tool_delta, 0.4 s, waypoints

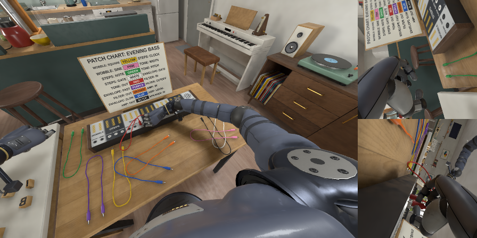R -197 530 421, -88 37 29, -33 -3 -94, 0, tips 18 35 106, 19 55 107, 7 45 63, -10 43 55, -22 42 50. L -566 430 242, -60 64 47, -61 0 -79, 10, tips 18 -29 106, 18 -65 107, 6 -43 74, -10 -40 66, -22 -39 60. Base. Camera 606, 0 78 63, 100 0 0

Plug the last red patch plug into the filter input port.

R514496504500500500499t504518490i503485490m500500500r499500500l501499501 L500500500499500500501t500500500i500500500m500500501r500500500l500500500 B500500500
